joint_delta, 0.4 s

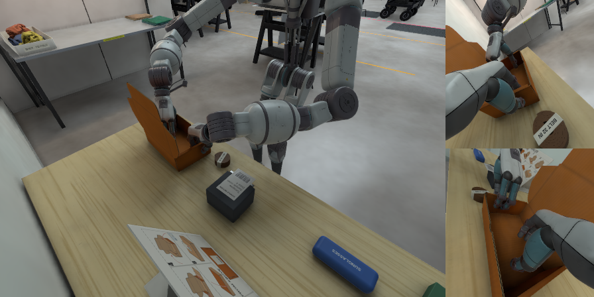R joints 62 38 -72 90 66 -42 -4, 701 -43 43, 1 9 -100, 61 79 8, 63, tips 21 16 153, 30 99 155, 5 100 154. L joints 43 29 -32 82 82 -78 -63, 669 126 51, -4 -16 -99, -9 98 -15, 4, tips 22 -48 152, 29 -71 154, 6 -73 155. Torso joints 553. Base. Camera 1031 682 643, -48 -56 -67, -75 66 -2

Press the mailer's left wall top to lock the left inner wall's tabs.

R509473484463522466465499t500500500i500500500m500500500 L500500500499501500500502t500501500i500499500m500499500 B500500500
